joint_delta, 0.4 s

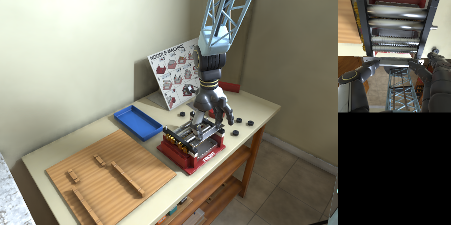R joints -30 39 -39 125 44 36 60, 555 -13 147, -9 2 -100, -19 -98 0, 74, tips 0 -52 176, 30 94 177, 0 45 178, -30 94 176. Torso joints 647. Base. Camera 274 587 697, 50 -64 -59, -80 -60 -3

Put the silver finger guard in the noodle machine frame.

R508508511500510490492485t500518498i500501500m500475495r500501500 B500500500
